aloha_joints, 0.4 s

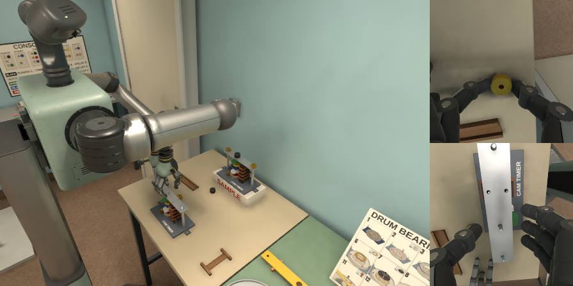R joints 88 6 -113 114 -72 -8 16, 336 -6 166, -4 -6 -100, -100 -1 4, 50, tips 0 -34 145, 23 33 147, 0 33 147, -23 33 147. L joints 73 46 -120 98 -49 -18 35, 421 279 18, 0 0 -100, 23 97 1, 22, tips 0 21 144, 23 -88 140, 0 -19 146, -23 -88 140. Torso joints 938. Base. Camera -56 -811 939, 53 66 -53, 78 -62 0
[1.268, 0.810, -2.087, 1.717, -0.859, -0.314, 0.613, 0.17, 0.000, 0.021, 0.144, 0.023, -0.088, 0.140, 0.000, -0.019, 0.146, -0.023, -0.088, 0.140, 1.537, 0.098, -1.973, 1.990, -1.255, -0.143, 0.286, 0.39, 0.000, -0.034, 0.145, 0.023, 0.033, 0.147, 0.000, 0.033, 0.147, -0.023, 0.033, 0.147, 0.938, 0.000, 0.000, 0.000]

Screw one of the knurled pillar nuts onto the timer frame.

[1.281, 0.809, -2.088, 1.746, -0.876, -0.322, 0.667, 0.06, 0.000, 0.013, 0.142, 0.023, -0.079, 0.145, 0.000, -0.007, 0.143, -0.023, -0.080, 0.145, 1.548, 0.128, -1.982, 2.011, -1.249, -0.145, 0.231, 0.41, 0.000, -0.035, 0.145, 0.023, 0.033, 0.147, 0.000, 0.033, 0.147, -0.023, 0.033, 0.147, 0.941, 0.000, 0.000, 0.000]
